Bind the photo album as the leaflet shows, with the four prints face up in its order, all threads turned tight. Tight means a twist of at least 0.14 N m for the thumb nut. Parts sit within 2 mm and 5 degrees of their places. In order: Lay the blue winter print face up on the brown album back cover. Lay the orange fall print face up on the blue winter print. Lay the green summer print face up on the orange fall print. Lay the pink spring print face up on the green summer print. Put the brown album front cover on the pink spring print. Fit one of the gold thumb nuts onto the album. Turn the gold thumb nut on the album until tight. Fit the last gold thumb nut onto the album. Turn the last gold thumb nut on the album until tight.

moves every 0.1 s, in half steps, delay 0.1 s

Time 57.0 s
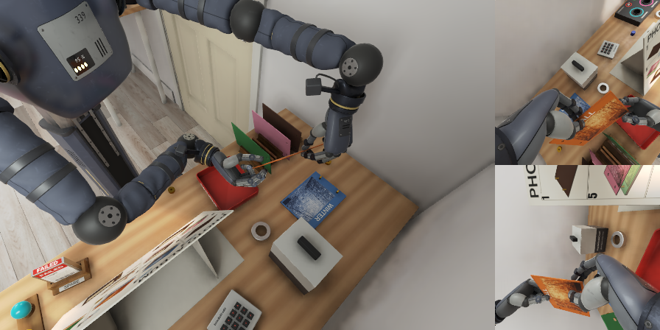C556 R516641341592462504527555421018t515530624i524564625m506564625r490540566l479539560e434624295 L543623342462587533469455583000t516458624i524446625m506447625r490457555l478458551e506581408

hold
R500500500t500503500i500496500m500496500
Rt500504500i500495500m500495500
Rt500504500i500495500
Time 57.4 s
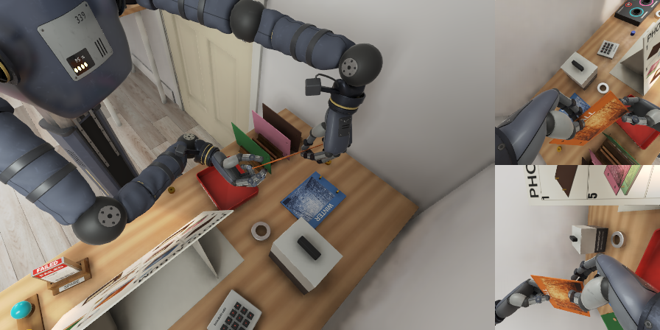C556 R516641341592462504527555421015t515532624i524562625m506562625r490540566l479539560e434624295 L543624342462587533469455583000t516458624i524446625m506447625r490457555l478458551e506581408

Rt499504500i500495500m500495500
Rt499504500i500495500m500495500
Rt500504500i500495500m500495500
Rt500504500i500494500m500495500
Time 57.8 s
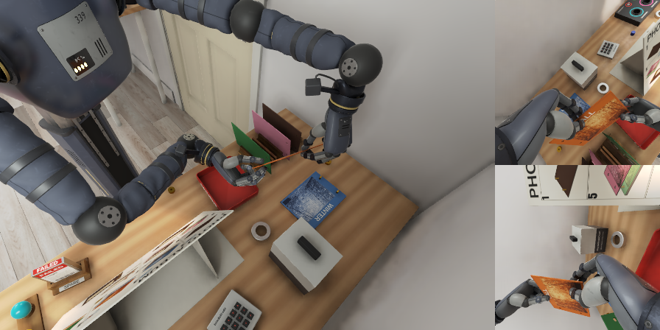C556 R516641341592462504527555421004t515536624i524556626m506556625r490540566l479539560e434624295 L543624342462587533469455583000t516458624i524446625m506447625r490457555l478458551e506581408

Rt500504500m500495500
Rt500501500i500498500m500499500
Rt501510496i498495497m500496497r500500499l500500499
Rt503521491i497490495m499492495r500500497l501500497
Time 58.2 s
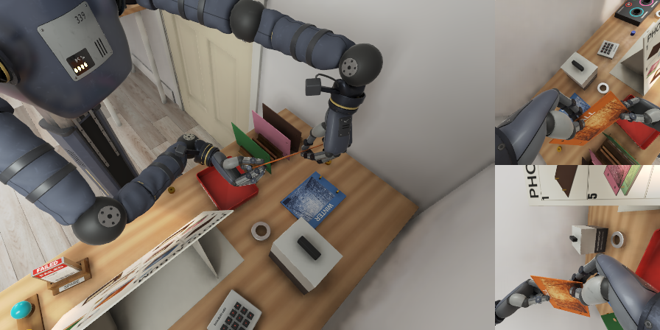C556 R516641341592462504527555421000t515538625i524552626m506553626r490540566l479539560e434624295 L543623342462587533469455583000t516458624i524446625m506447625r490457555l478458551e506581408

Rt504528487i496487494m499488493
Rt503526488i497487494r500500497
Ri497486494r500500498l501499497
hold
